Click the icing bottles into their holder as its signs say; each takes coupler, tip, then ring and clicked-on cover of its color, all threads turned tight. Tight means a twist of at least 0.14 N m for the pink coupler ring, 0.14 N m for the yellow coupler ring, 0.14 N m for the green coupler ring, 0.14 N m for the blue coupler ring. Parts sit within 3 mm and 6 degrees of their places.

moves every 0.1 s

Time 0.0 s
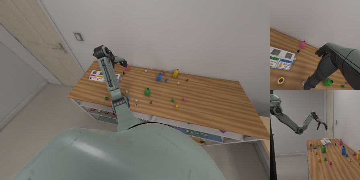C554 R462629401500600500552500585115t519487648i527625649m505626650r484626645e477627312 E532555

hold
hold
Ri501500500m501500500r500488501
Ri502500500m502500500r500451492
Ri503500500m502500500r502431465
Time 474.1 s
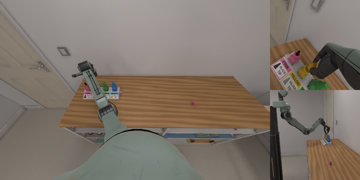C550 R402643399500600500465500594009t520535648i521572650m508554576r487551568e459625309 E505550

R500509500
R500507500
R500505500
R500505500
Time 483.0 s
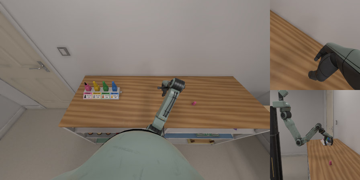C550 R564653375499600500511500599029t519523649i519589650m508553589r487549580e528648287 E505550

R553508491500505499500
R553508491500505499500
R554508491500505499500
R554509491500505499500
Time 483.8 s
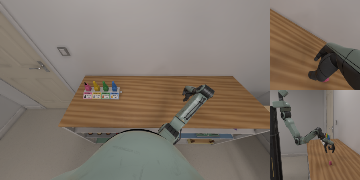C550 R612661368499600500525500597029t519523649i519589650m508553589r487549580e549639285 E505550

R553508492500505499500
R549509492500505499500
R544509493500504499500
R536508495500503499500
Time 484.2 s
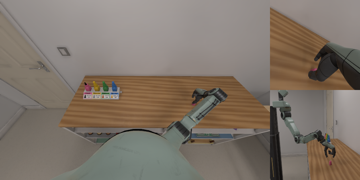C550 R633665364499600500531501595029t519523649i519589650m508553589r487549580e561631286 E505550

R527508496501503499500
R516507498
R508505499
R503503500
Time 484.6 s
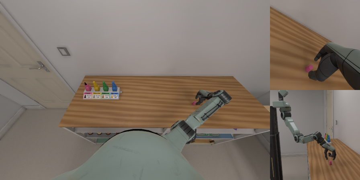C550 R640668363499600500533500594029t519523649i519589650m508553589r487549580e565627286 E505550

hold
hold
hold
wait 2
R499503501t500501500
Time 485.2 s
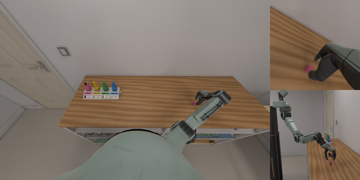C550 R640668364500600501533500594029t519523649i519589650m508553589r487549580e565627286 E505550

R499508501t500505500i500496500
R500514500t500506500
R500517500t500505500i500496500
R500515500t500504500i501496500
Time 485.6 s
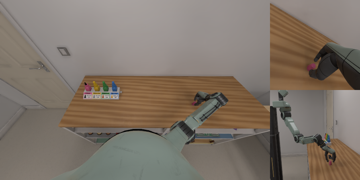C550 R640674364499600500533500594021t520529649i520585650m508553589r487549580e564628285 E505550

R500510500t500504500i501496500
R500504500t500504500i501496500
Rt500504500i500496500
Rt500504500i500496500
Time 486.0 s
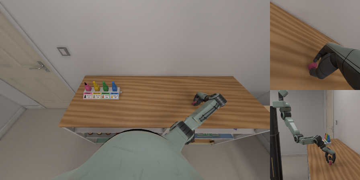C550 R640676364500600501533500594014t520533649i521580650m508553589r487549580e564629285 E505550

Rt500504500i500496500
Rt500504500i500496500
Rt499505500i500496500
Rt500502500i500498500
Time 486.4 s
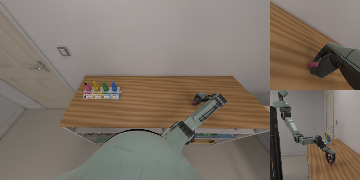C550 R640676364500600501533500594008t519537649i521577650m508553589r487549580e564629285 E505550

Rt500503499i500497499
Rt501507498i501493498m500500497r500500497
Rt501510497i501490497m500500496r500500496
Rm500500496
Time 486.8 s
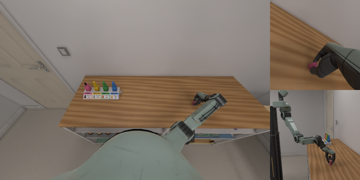C550 R640676364500600501533500594007t520538649i521576650m508553586r487549576e564629285 E505550

Rt501510497m500500496r500500497
Ri502490498m500500496r500500497
Rm500500496r500500497
Rt501509498m500500496r500501497
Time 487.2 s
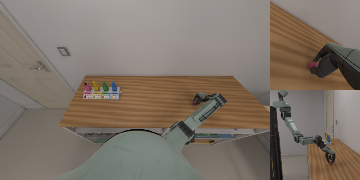C550 R640676364500600501533500594006t520539648i521576650m508553581r487549573e564629285 E505550

Ri501490497m500500496r500501497
R499496500
R498492500m500501497r500501497
R495488501
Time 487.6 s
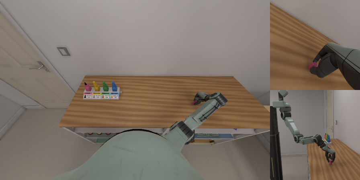C550 R639674364500600501533500594007t520538649i521575650m509554577r487550569e564629285 E505550

R490487502499499500500
R482487503r499501499
R475487504500498500500
R467488505500497500500
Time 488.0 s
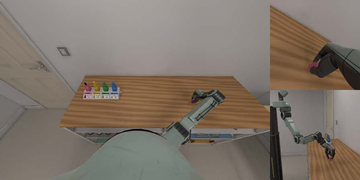C550 R630668365500600500531500595007t520538649i521575650m509554576r486551568e560632285 E505550

R460488506500496500500
R454489507500496500500
R449489508500496501500
R446490508499495501500
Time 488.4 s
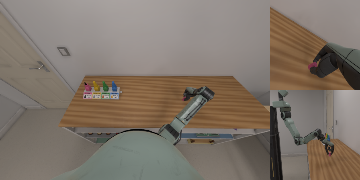C550 R610663368501600501525499597007t520538649i521575650m509554576r486551568e549640284 E505550

R445490508499495501500
R445490508500495501500
R446490508500495501500
R446490509500495501500
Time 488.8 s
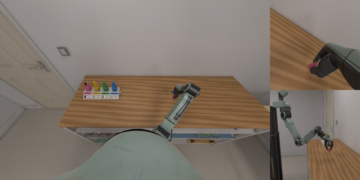C550 R585658371501600501518499598007t520538649i521575650m509554576r486551568e538646284 E505550

R446490509500495501500
R445491508499495501500
R445490508499495501500
R446490509500495501500
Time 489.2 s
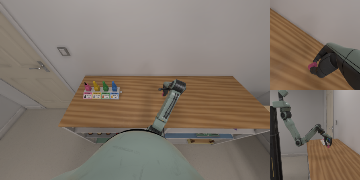C550 R561654374501600500511500599007t520538649i521575650m509554576r486551568e529649285 E505550

R446490509500495501500
R446491508500495501500
R446491508500495501500
R446490508500495501500
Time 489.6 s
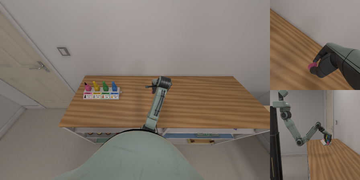C550 R537650377500600500504500600007t520538649i521575650m509554576r486551568e520650287 E505550

R446490508500495500500
R446490508500495500500
R447491508499495501500
R447491508500495501500
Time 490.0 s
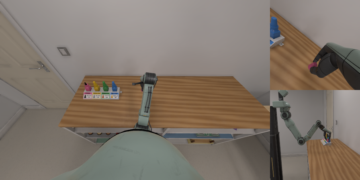C550 R516646380501600500497500600007t520538649i521575650m509554576r486551568e511649291 E505550

R446491508500495501500
R446491508500495501500
R446490508500495500500
R446491508500495500500
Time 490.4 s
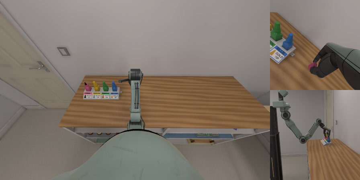C550 R489641384501600500489500599007t520538649i521575650m509554576r486551568e501647296 E505550

R447492508500495501500
R447492508500495501500
R447492507500495500500
R446492507501495501500
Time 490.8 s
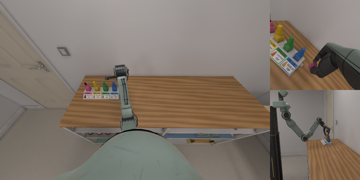C550 R465638387501600500481501598007t520538649i521575650m509554576r486551568e490643300 E505550

R446493508501496501500
R446494508500496501500
R447494508500495500500
R447495508501495500500
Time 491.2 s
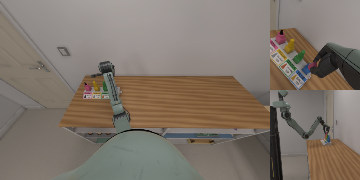C550 R441635390501600499475501597007t520538649i521575650m509554576r486551568e478638304 E505550

R447496508501495501500
R446497507500495501500
R446497508500495501500
R447498508501495501500
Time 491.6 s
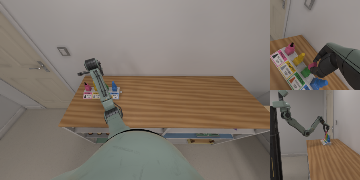C550 R417634393501600499467501594007t520538649i521575650m509554576r486551568e466630308 E505550

R447499508501496501500
R448500508501496501500
R450501507501495501500
R455502507501496501500
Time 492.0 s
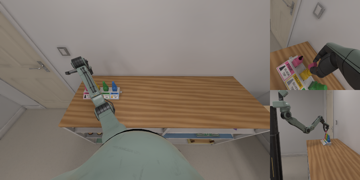C550 R394634396501600499461501592007t520538649i521575650m509554576r486551568e455621310 E505550

R462503506501497501500
R470504505501497501500
R478506504
R485507503501499501500
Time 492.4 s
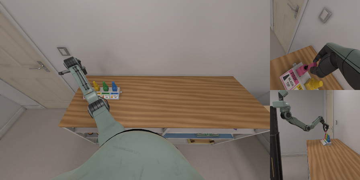C550 R381636398501600499458501591007t520538649i521575650m509554576r486551568e448613311 E505550

R492506503
R497503502
hold
hold
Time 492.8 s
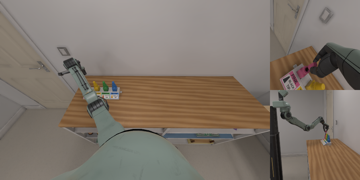C550 R379638398500600500457500590007t520538649i521575650m509554576r486551568e447612311 E505550

hold
hold
R500503499
R500505499
R500507499
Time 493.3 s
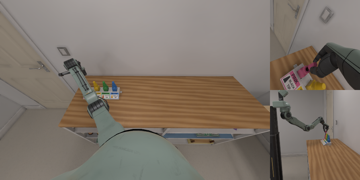C550 R379639398500600500457500591007t520538649i521575650m509554576r486551568e447613310 E505550

R500509500
R500511500
R500512500
R500511500
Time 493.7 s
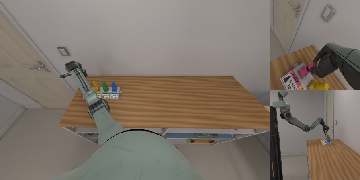C550 R379643398500600500458500591007t520538649i521575650m509554576r486551568e448615310 E505550

R500510500
R500507500
R500506500
hold
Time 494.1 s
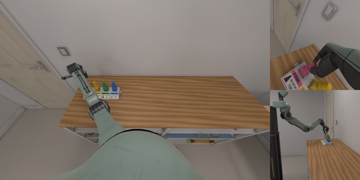C550 R379647398500600500458500591007t520538649i521575650m509554576r486551568e448616309 E505550

hold
R500502500
hold
Rt501507498i501494498
Rt500502499i500498499
R500501500t500499500i500501500
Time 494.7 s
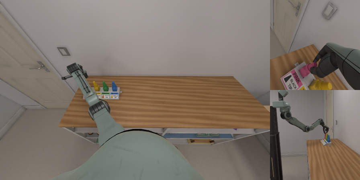C550 R379647398500600500458500591008t520538649i521576649m509554576r486551568e448616309 E505550

hold
Rt500499500
R500499500t500499500i500501500
R500497500t500498500i499502500
R500493500
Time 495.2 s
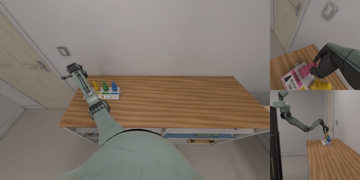C550 R379646398500600500458500591012t520535649i520578650m509554576r486551568e448616309 E505550

R500489500t500498500i500501500m500499503r500499502
R500488500m500499507r500499506
R500489500m500500507r501497508
R501493500m500500504r501498508
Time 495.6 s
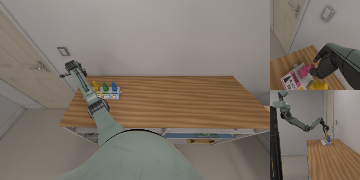C550 R379641398500600500457500591013t519534649i521579650m509553583r486549575e447614310 E505550

R501496500m499500503
R500498500m499500503r500500503
hold
Rm500500503r500500501
hold
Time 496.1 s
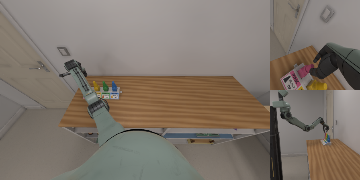C550 R379641398500600500457500591013t519534649i521579650m508553587r487548579e447614310 E505550

Rt500502500m500500503
Rt500505500i500497500
Rm500500502
Rt500505500i500496500
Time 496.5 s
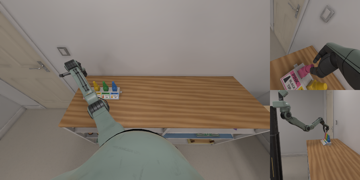C550 R379641398500600500457500591007t520538649i521576650m508552589r487548579e447614310 E505550

Rt500504500i500496500
Rt500504500i500496500
Rt500504500i501496500
Rt500504500i501496500
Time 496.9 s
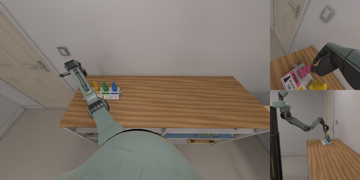C550 R379641398500600500457500591000t520543649i522571650m508553590r487548579e447614310 E505550

Rt500504500i501496500
Rt500504500i500496500
Rt500504500i500496500
Rt499504500i500496500
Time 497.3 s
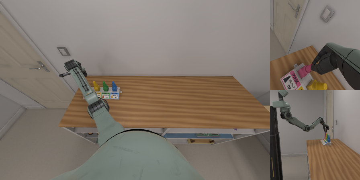C550 R379641398500600500457500591000t520548649i522567650m508553590r487548579e447614310 E505550

Ri500496500
R500499501t500501499i500498500
R501498502t501506498i501494498m500500498r500500499
R501501502i501495498m500499496r500500496
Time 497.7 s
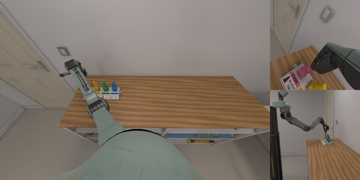C550 R380640399500600500457500591000t520549649i522564650m508553589r487548579e447613310 E505550

R500505501
R500509500t500505499m500500496r500500497
R500512500t501506498i501494498m500500497r500501498
R500516500t501507498i501493498m500500496r500501497
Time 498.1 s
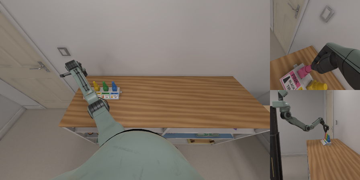C550 R379641399499600501457499590000t519550648i522565650m508552584r487549574e447614311 E505550

R500518501t501507498m500500496r500501497
R500519501t501506498i501494498r500501497
R500518501m500501497r500501497
Rt501507498i501494498
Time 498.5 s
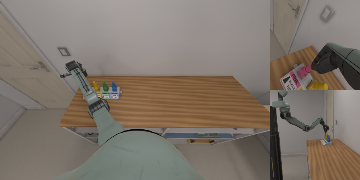C550 R379642400499600501458499591000t519550648i522564650m508553579r487550570e447614311 E505550

R500517501m500501498
R500513501
R500507501
R500501501
